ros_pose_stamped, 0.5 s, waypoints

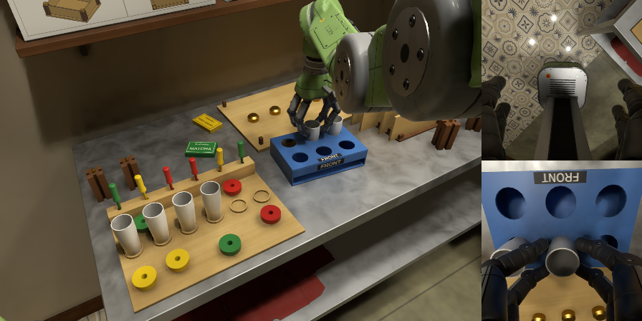R 312 -697 82, 0 0 -100, 74 67 0, 30, tips 18 -23 146, 18 23 146, -18 23 146, -18 -23 146. L 388 14 218, 0 0 -100, 0 -100 0, 126, tips 18 74 147, 18 -74 147, -18 -74 147, -18 74 147. Base. Camera 178 0 554, 34 -70 -63, -92 -39 -6
right_pose: {position: {x: 0.3117, y: -0.6965, z: 0.0823}, orientation: {x: 0.407, y: 0.913, z: 0.000, w: 0.002}}
right_gripper: {position: 0.0300}
right_thumb: {thumb_x: 0.0184, thumb_y: -0.0230, thumb_z: 0.1461}
right_index: {index_x: 0.0184, index_y: 0.0230, index_z: 0.1464}
right_middle: {middle_x: -0.0184, middle_y: 0.0231, middle_z: 0.1461}
right_ring: {ring_x: -0.0184, ring_y: -0.0230, ring_z: 0.1461}
left_pose: {position: {x: 0.3885, y: 0.0144, z: 0.2183}, orientation: {x: -1.000, y: 0.000, z: 0.001, w: 0.001}}
left_gripper: {position: 0.1261}
left_thumb: {thumb_x: 0.0184, thumb_y: 0.0740, thumb_z: 0.1466}
left_index: {index_x: 0.0184, index_y: -0.0741, index_z: 0.1465}
left_middle: {middle_x: -0.0184, middle_y: -0.0741, middle_z: 0.1465}
left_ring: {ring_x: -0.0184, ring_y: 0.0741, ring_z: 0.1465}
base: {forward: 0.0000, left: 0.0000, turn_left: 0.000}

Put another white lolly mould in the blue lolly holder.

right_pose: {position: {x: 0.3270, y: -0.6618, z: 0.1229}, orientation: {x: 0.396, y: 0.918, z: 0.001, w: 0.001}}
right_gripper: {position: 0.0326}
right_thumb: {thumb_x: 0.0182, thumb_y: -0.0236, thumb_z: 0.1461}
right_index: {index_x: 0.0184, index_y: 0.0240, index_z: 0.1463}
right_middle: {middle_x: -0.0184, middle_y: 0.0251, middle_z: 0.1461}
right_ring: {ring_x: -0.0184, ring_y: -0.0240, ring_z: 0.1460}
left_pose: {position: {x: 0.3885, y: 0.0146, z: 0.2182}, orientation: {x: -1.000, y: 0.000, z: 0.001, w: 0.000}}
base: {forward: 0.0001, left: 0.0000, turn_left: 0.001}
